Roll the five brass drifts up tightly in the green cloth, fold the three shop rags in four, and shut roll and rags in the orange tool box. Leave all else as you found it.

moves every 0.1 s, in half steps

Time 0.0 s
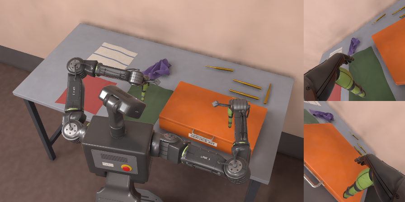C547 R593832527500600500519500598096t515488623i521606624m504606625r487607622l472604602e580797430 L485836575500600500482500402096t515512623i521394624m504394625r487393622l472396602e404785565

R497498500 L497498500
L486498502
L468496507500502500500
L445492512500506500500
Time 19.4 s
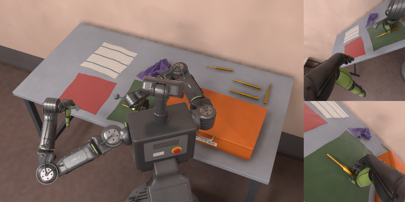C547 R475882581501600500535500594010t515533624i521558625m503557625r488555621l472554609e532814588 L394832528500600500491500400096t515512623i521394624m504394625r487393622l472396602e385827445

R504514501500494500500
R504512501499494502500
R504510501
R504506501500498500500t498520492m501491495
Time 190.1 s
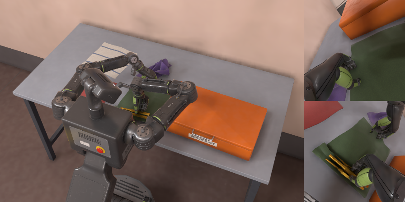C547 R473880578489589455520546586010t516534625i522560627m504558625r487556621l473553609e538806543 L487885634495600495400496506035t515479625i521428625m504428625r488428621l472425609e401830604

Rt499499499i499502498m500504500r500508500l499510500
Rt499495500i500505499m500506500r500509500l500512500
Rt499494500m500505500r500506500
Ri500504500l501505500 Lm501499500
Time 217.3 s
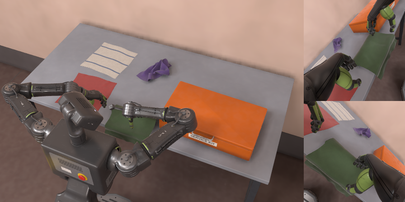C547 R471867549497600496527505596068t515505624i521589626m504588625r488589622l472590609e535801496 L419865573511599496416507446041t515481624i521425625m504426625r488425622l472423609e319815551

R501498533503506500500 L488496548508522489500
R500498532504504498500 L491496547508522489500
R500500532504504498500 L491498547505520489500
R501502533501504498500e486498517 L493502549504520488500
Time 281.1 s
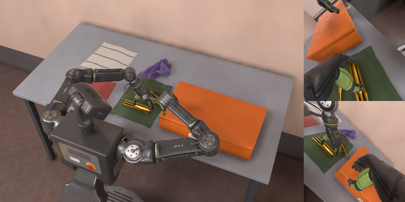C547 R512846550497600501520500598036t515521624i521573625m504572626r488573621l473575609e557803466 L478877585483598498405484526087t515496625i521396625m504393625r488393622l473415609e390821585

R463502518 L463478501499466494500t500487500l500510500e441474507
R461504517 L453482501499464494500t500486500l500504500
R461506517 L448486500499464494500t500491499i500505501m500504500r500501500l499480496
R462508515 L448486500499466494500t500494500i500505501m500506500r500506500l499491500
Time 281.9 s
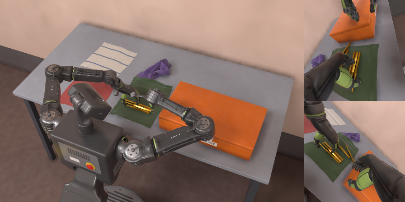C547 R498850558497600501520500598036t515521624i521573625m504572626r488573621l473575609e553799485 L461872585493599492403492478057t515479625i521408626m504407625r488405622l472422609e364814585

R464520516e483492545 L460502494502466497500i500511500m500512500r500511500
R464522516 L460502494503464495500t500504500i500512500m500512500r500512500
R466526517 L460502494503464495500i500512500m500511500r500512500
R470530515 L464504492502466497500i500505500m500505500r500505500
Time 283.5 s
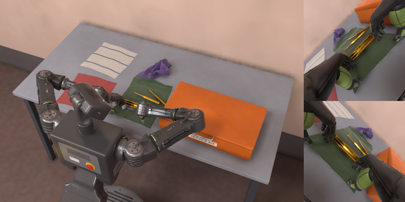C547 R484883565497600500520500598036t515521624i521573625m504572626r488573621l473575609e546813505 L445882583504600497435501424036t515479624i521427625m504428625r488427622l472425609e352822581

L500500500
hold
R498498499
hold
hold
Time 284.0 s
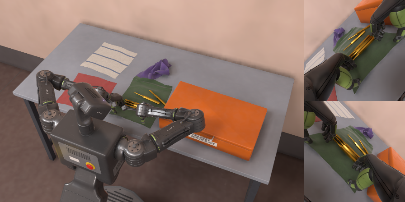C547 R484883565497600501520500598036t515521624i521573625m504572626r488573621l473575609e546814506 L445882583504600497435501424036t515479624i521427625m504428625r488427622l472425609e352822581

hold
hold
R501498498 L500498497
L501498496
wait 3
R500502497 L500500500
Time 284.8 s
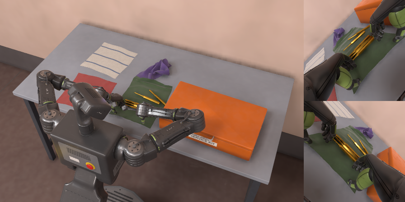C547 R484883565497600501520500598036t515521624i521573625m504572626r488573621l473575609e546814505 L445882583504600497435501424036t515479624i521427625m504428625r488427622l472425609e352822581

R500504497 L500504500
R500510500 L500510500
R500512500 L500512500
R498512499 L502512501
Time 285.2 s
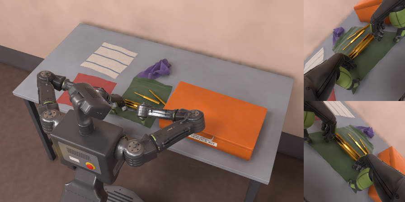C547 R484885566497600500520500598036t515521624i521573625m504572626r488573621l473575609e546815506 L445884583504600497435501424036t515479624i521427625m504428625r488427622l472425609e353823581

R501508498 L502508501
R501506498 L500506500
R501504498 L501504498
R498504499499500502500
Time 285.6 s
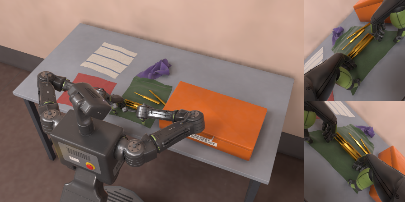C547 R484887566497600501520500598036t515521624i521573625m504572625r488573621l473575609e545816506 L445886584505600497435501424037t515479624i521427625m504428625r488427622l472425609e353824581

L498504499
Rm500501500 Lt501500500m500499500
R500502497500500500500
Rt500505500i500495500m500496500r500495500l500495500 Lt501494500i500504500m500504500r500505500l500505500
R500502500 L500504500t501495500
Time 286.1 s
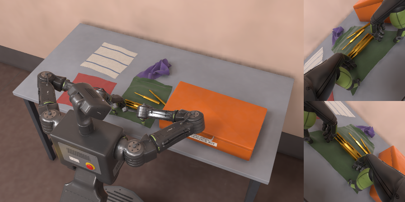C547 R484887566497600501520500598035t515521624i521572626m504571625r488572621l473574609e546817506 L445886584504600497435501424036t514479624i521428625m504428625r488428622l472426609e353824581

R500502503i500494500l500495500 L503504502i500505500r500505500l500505500
R502502504t500504500i500494500m500495500r500495500l500495500 L502504504t500496500i500505500m500504500r500505500l500505500
R502502504t500504500i500494500m500495500l500495500 L502504504t500496500m500504500r500505500l500505500
R502502504t500504500i500494500m500495500r500495500l500495500 L502504504t500496500i500505500m500504500r500506500l501506500e509496501
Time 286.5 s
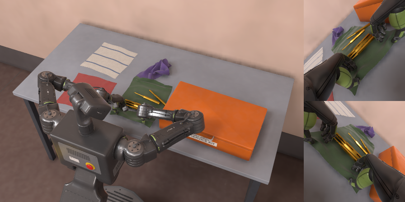C547 R485887567497600500520500598024t515526624i521564626m504566625r488565621l473567609e545816506 L446886585504600497435501424026t515475624i521434625m504433625r488435622l472433609e354824582

R500502503t500504500i500494500m500495500r500495500l500495500 L505504503t500495500i500505500m500504500r500506500l501506500
R500502503t500505500i500494500m500495500r500495500l500495500 L504504505t500495500i500505500m500504500r500506500l500506500
R502504504t500505500i500493499m500495500r500495500l500495500 L502504504t500495500i500505500m500504500r500506500l500505500
R502504504t500505500i500492499m500495500r500495500l500495500 L502504504t500494500i500505500m500504500r500506500l500505500
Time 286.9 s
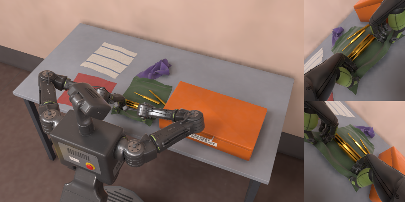C547 R485887568497600501520500598013t515531624i521558626m504560625r488559621l473561609e545817506 L447886586504600497435501424017t515471625i521440625m504438625r488442622l472440609e355823582

R500502503t500505500i500493499m500495500r500495500l500495500 L502504504t500494500i500505500m500504500r500506500l500506500
R500502503t500505500i500495500m500495500r500495500l500494500 L502504504t500494500i500505500m500504500r500506500l500506500
R500504503t500505500i500495500m500495500r500495500l500494500 L503504502t500494500i500506500m500504500r500506500l500506500
R500504503t500505500i500495499m500495500r500495500l500494500 L502506501t500494500i500506500m500504501r500505499l500506500
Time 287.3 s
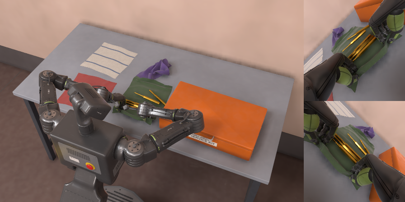C547 R485887569497600501520500598003t515536625i521552626m504555625r488553622l473554610e545816507 L448886587504600497435501424006t515466625i521446626m504443625r488449622l472447610e355823582

Rt500506500m500495500r500495500l500495500 Lt500493500i500507499m500504500
R500504497t500503499m500494500r500495500 Lt501493499i500506498m500505500
Ri500498499m500493499 Lt501497499m500506499
Rt501512497i499495498m500497498 Li500503499m500505500
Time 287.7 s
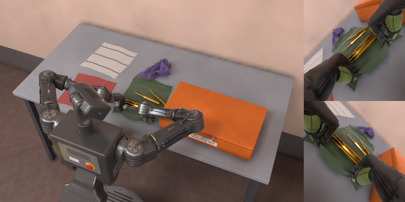C547 R485886570497600501520500598000t515535625i521549625m504551627r487548622l473549610e545816507 L448886587505600497435501424000t515464626i521450625m504448626r488452621l472451610e355823582

Rt502522493i499491496m501496497 L498506499t500495499
Rt503531488i498486494m501494496 Lt501485496i499506498m500502499
Rt503532487 Lt502475491i499511495m500503497
Lt504468487i498515493m501506496
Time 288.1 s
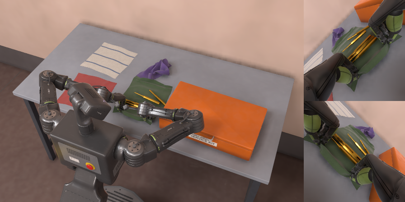C547 R485886570496600501520500598000t514537625i521549625m504552626r487547622l473549610e545816507 L448886587505600497435501424000t515463625i521449626m504450626r488452621l472451610e355823582

Ri498484493m501492496
hold
hold
R500500497 L497500498
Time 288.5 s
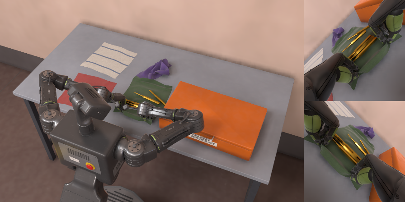C547 R485886570497600501520500598000t514538625i521549625m505552626r487547622l473549610e545816507 L448886587505600497435501424000t516460625i526450626m505449625r488452621l472451610e355823582

R500496497 L497496498
R500492497 L500492497
R500488497 L500490497
R500488497t505530487e500486500 L500490497
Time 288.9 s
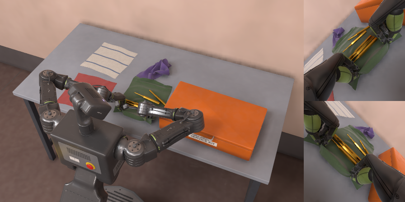C547 R485885570496600500520500598000t513538625i521549625m505552626r487547622l473549610e545816507 L448885587504600497435501424000t516460625i526450626m505449625r488452621l472451610e355822582

R500490497 L500490497
hold
hold
hold
R497498498 L493498495
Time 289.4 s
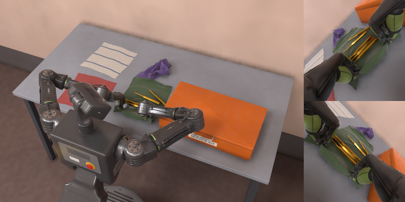C547 R485884570496600500520500598000t513538625i521549625m505552626r487547622l473549610e545814507 L448884587504600497435501424000t516460625i526450626m505449625r488452621l472451610e355822582

R492498494 L489498495
R486498492 L483500493
R481498492 L479500492i493516493
R478500489 L477500491
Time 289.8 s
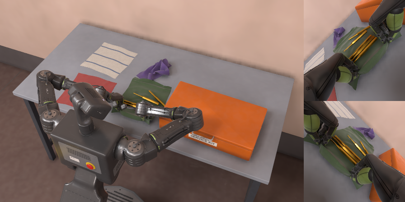C547 R482884568496600500520500598000t513538625i521549625m505552626r487547622l473549610e544815508 L444884586505600497435501424000t515459625i522448626m505449625r488452621l472451610e352822581

R480500491 L477498491
R480500491 L477500491i499519492m500508496
R481498489 L478500489
R481498489 L477500491
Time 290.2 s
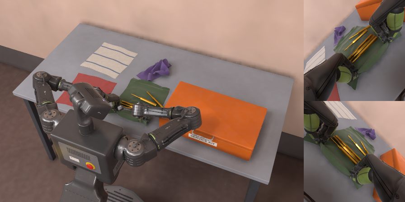C547 R478885566496600500520500598000t513538625i521549625m505552626r487547622l473549610e542816511 L440884584505600497435501424000t513459624i519447626m505448626r488452621l472451610e347822580

R480500491 L477498491
R480500491 L477500491
R482500490 L479500492
R484500491 L481500492
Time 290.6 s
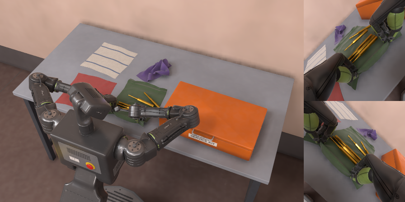C547 R474885565497600500520500598000t513538625i521549625m505552626r487547622l473549610e540816513 L436884583505600497435501424000t513459624i519447626m505448626r488452621l472451610e343822577

R486500492 L483500493
R490500493 L485500494
R493498495 L489500495
R498498496
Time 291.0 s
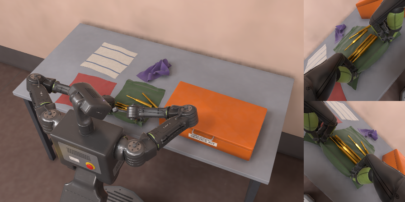C547 R472885564497600500520500598000t513538625i521549625m505552626r487547622l473549610e538817515 L433885582505600497435501424000t513459624i519447626m505448626r488452621l472451610e340822576

hold
hold
hold
R500494500 L499494502
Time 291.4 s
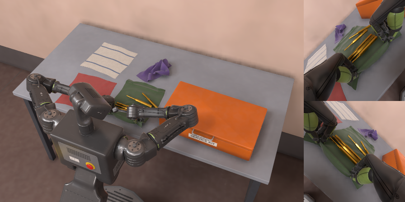C547 R472885564496600500520500598000t513538625i521549625m505552626r487547622l473549610e538817515 L433885582505600497435501424000t514459624i519447626m505448626r488452621l472451610e340822576

R502490504 L499490504
R504484508 L501484508
R506480509e502484497 L503482510
R508482510e501482498 L505482513e504482505
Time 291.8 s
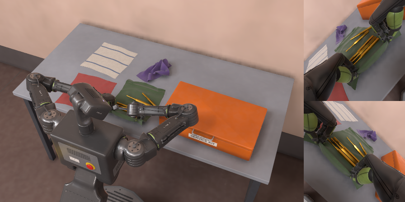C547 R472882566497600500520500598000t513538625i521549625m505552626r487547622l473549610e539815515 L434882583505600497435501424000t513459624i519447626m505448626r488452621l472451610e340821576

R506484512 L505484513
R507486515497500500500 L507484517498500503500
R508490516494500501500 L507488517497500505500
R510490517492500501500 L509488521494498505500
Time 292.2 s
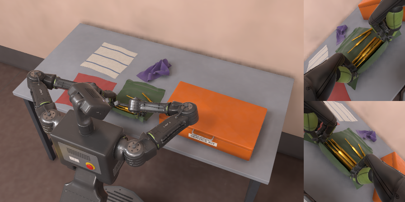C547 R474880570496600497520503598000t513538625i521549625m505552626r487547622l473549610e539813515 L435879587502600495435498424000t513459624i519447626m505448626r488452621l472451610e342818577

R509490519492500501500 L509490521493498507500
R509492519494500501500 L509492521494500505500
R509496519494500501500 L509494521497500505500
R509500519 L508498520498500503500
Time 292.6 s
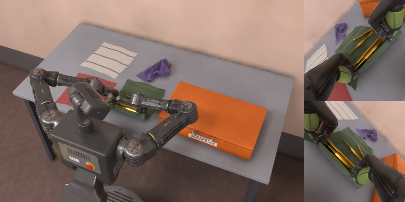C547 R476879574495600492520509598000t513538625i521549625m505552626r487547622l473549610e538811515 L437879591499600490436492424000t513459624i519447626m505448626r488452621l472451610e346816579

R510502517 L508500520
R508504516 L509504519
R508506516 L509506519
R507508515 L506506516
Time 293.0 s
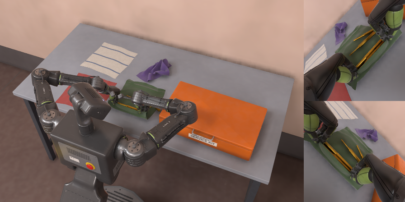C547 R478880578495600492520509598000t513538625i521549625m505552626r487547622l473549610e537812516 L439880595498599490436491424000t514459624i519447626m505448626r488452621l472451610e348817580

R505508511e498500503 L505504513
R505504506 L503502510
R504502505 L503502507
hold
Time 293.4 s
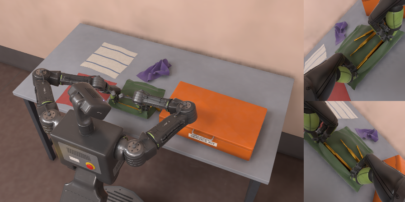C547 R478881580495600492520509598000t513538625i521549625m505552626r487547622l473549610e537812517 L440881597498599490436491424000t514459624i519447626m505448626r488452621l472451610e349817580

hold
hold
hold
hold
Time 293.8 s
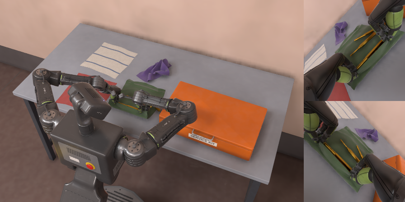C547 R478882580495600492520509598000t513538625i521549625m505552626r487547622l473549610e537812517 L440881597498599490436491424000t514459624i519447626m505448626r488452621l472451610e349817580

hold
hold
hold
hold
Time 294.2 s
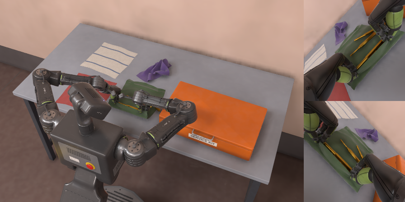C547 R478882580495600492520509598000t513538625i521549625m505552626r487547622l473549610e537813517 L440881597498599490436491424000t514459624i519447626m505448626r488452621l472451610e349817580

Rt505528488i499485494m500493496r500501500l499501500 Lt504475489i500518493m500507496r499499501l500499500
R501496498503500500500t503512495i500499499m499504499r499509501l498508501 L502496501503500500500t503490495i501504498m499496499r498489502l498491501
R502496501t502488500i501520502m499519500r498525502l497524502 L502496504504500498500t501515500i501483500m499480500r499475502l498474502
R503498502503500500500t503474500i502531501m500524500r500532500l500531500 L502496504504500498500t500528500i498470500m500476501r500467501l501467500
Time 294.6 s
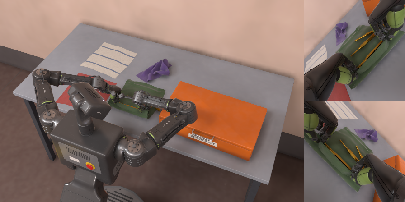C547 R479881580495600494520507598010t514536624i521559627m504563626r486563623l470564612e537813516 L440881598499600492436493424010t515464624i521441627m504437626r486436624l470435612e349818580

R504498505504498501500t502469500i501527499m501519499r500525499 L503496507502500497500t501532500i499473499m500481500r501477499
R504496508506500499500t500481499i500516498m500514499r502512498l502512498 L504496508502500497500t500519500i499483498m500486499r501489498
R505496511t500494499r501505499l501506499 L506498509504500498500t500506500r501497498l501496499
R505498511503500500500m500505500 L506498509504500498500m500495500
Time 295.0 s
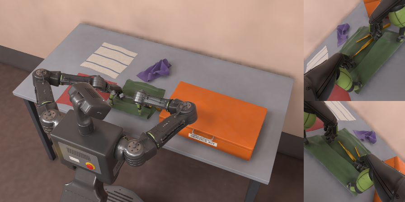C547 R480881583496600496520504598055t515511624i521582625m504581625r488582622l472583610e537813516 L441881600501600494435496424055t515489624i521418625m504419625r487419622l473416610e348818580

R505498511503498500500 L508498510
R506496512504500501500 L506496512502500497500
R506496512504500501500 L506496512
R506498512504500498500 L505498513504500498500
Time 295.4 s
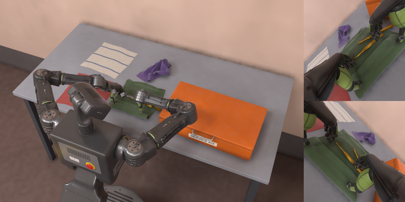C547 R481881586496600499519502598055t515512624i521582625m504582625r488582622l472585610e537814516 L442881603503600495435498424055t515488625i521418625m504418625r488418621l473416610e349819580

R506498512504500498500 L506498512504500498500
R506498512 L506496512e505492503
R506498512504500501500 L506496512502500497500
R506496512 L506496512504500498500
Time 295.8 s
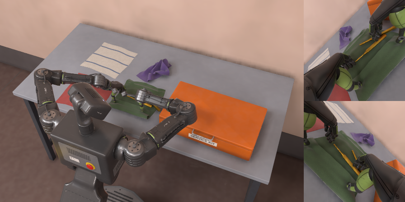C547 R482881589496600502519499598055t515512624i521582625m504582625r488582622l472585610e537814517 L443881606505600497435501424055t515488625i521418625m504418625r488418621l473416610e350818581

R505496511503500500500 L506498512504500498500
R505496511504500498500e498498503 L506498512
R506498509506500499500e499496502 L505498511502500497500
R504498508 L504496508
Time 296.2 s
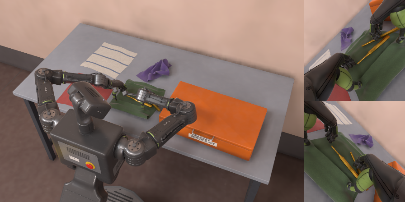C547 R484881592497600504519497598055t515512624i521582625m504582625r488582622l472585610e537814517 L445881609506600499435503424055t515488625i521418625m504418625r488418621l473416610e351818581

R503498507503500500500 L502498504504500498500
R502496504504500498500 L502494504504500498500
R502498501 L502498501
hold
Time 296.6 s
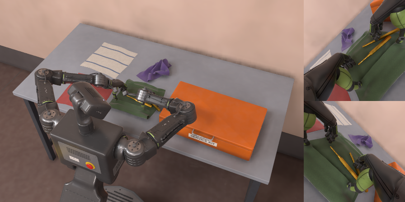C547 R484881593498600506519495598055t515512624i521582625m504582625r488582622l472585610e536814517 L445880610507600501435505424055t515488625i521418625m504418625r488418621l473416610e351818581

hold
hold
R499488502499504502500t500513500i500488500m500488500r500488500l500489500 L499488502t500495500i500505500m500505500r500505500l500509500
R495480507497510500500 L495480507
R490478510496516499500t500511500i500489500m500489500r500489500l500490499 L491472513t500495500i500505500m500505500r500505500l500503500
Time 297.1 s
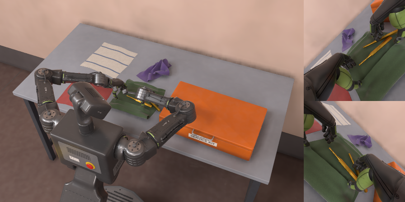C547 R484879594498600505523496597038t515521624i521573625m504573625r488574622l472576610e535813518 L445878611507600501435505424048t515485625i521421625m504421625r488422621l473423610e351817581

R489482512494518498500t500505499i500498499m500500499l500495500 L489472519t500496500i500505500m500505500r500505500l500502500
R489488512497514498500t500501500i500498500m500498500l500497500 L486474527t500496500m500504500
R489494512498512499500t500504500i500497500m500498500 L484478530499500502500t500497499i500501500m500501500
R490498510498512499500t501513497i500491499m500494499 L481482533t500489498i500505499m500503499
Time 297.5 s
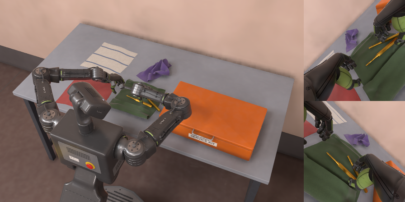C547 R481877597499600502534498594029t515525624i521569625m504569625r488569622l472571609e530812523 L442873617507600500435504424039t516480625i521426625m504426625r488426621l473425610e349815580

R489500509498510499500t500503500i500499500m500499500 L483484535499500502500t500495499i500502500m500502500
R490500510500510500500t500496501 L482486539498500503500t500489498i500506499m500504499
R491500509500510500500i500504501 L484486540t499505501i500499501m500500501
R493502507498510499500 L490486539499500502500m500499500
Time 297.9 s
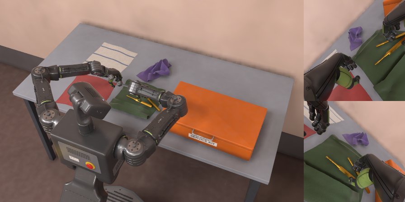C547 R479877599500600501541499591026t515527624i521568625m504568625r488569622l472571609e526812527 L438871625505600498435502424027t515472623i520430625m504429625r488426621l473425610e348814580

R494502505498510499500 L492488539499500502500
R495502504500510500500 L496488537
R498504503500508500500 L498488538
R499508502500504500500 L502488538
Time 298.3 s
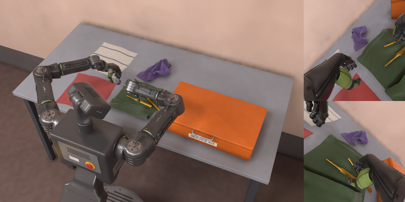C547 R478878601500600500547500588028t515525624i521568625m504568625r488569622l472571609e523813529 L436869634504600497435501424036t514479624i521428626m504427625r488426621l473425610e351814581

R500510500500504500500e491504506 L505490538500500500500
R500510500500504500500e492502504 L506492533e524500507
R500508500500504500500e492502504 L506492526e526494508
R500504500 L505490521
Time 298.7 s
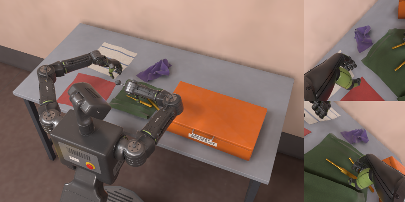C547 R478881601500600500550500587028t515525624i521568625m504568625r488569622l472571609e521814530 L437867642504600497435501424036t514479624i521428626m504427625r488426621l473425610e356813583

R501504498 L505494513
L503496507
hold
R500498497
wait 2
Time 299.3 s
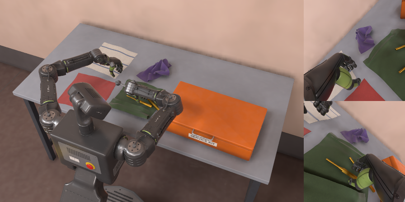C547 R477882602500600500550500587028t515525624i521568625m504568625r488569622l472571609e521814530 L438867644504600497435501424036t514479624i521428626m504427625r488426621l473425610e358813583

hold
R502502497
R502506497
R503512495
R503516495
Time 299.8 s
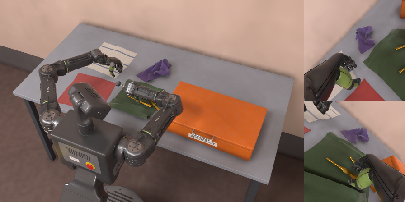C547 R478883601500600500550500587028t515525624i521568625m504568625r488569622l472571609e521815530 L438867644504600497435501424036t514479624i521428626m504427625r488426621l473425610e358813583

R503516495
R505514496
R505510496
R502506497502502501500
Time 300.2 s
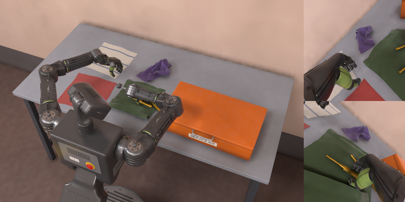C547 R479887601500600500550500587028t515525624i521568625m504568625r488569622l472571609e521817530 L438867644504600497435501424036t514479624i521428626m504427625r488426621l473425610e358813583

hold
hold
hold
Rt500506500i500495500m500496500r500495500l500495500
